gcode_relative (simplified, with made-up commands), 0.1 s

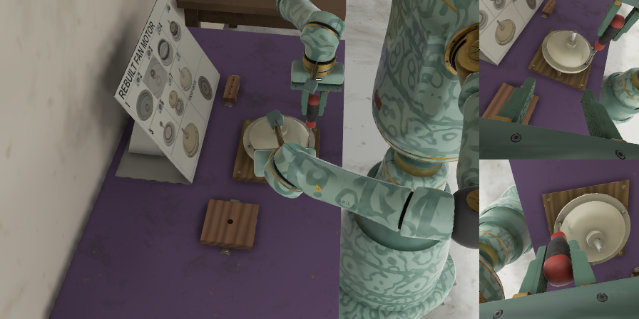R 318 55 213, 0 1 -100, 99 -11 0, 26. L 415 242 258, 0 -76 -64, -100 0 1, 60. Base. Camera 529 1022 1090, -3 -68 -73, -100 4 0

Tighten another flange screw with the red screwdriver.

T1 G91 G1 X0.4 Y0.0 Z0.0 A0.2 B0.2 C-12.8 S0.5
